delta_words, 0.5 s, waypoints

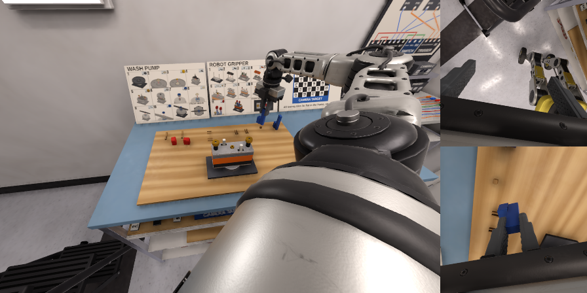R 201 355 584, 1 100 1, 59 0 -81, 18. L -423 116 -207, 0 100 0, 63 0 77, 110. Base. Head -51 45. Camera 504, 0 70 71, 100 0 0

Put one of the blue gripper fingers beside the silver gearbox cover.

R left 39 up 43 near 66 tipnear 1 ccw 51 close 18 L right 0 B500500500
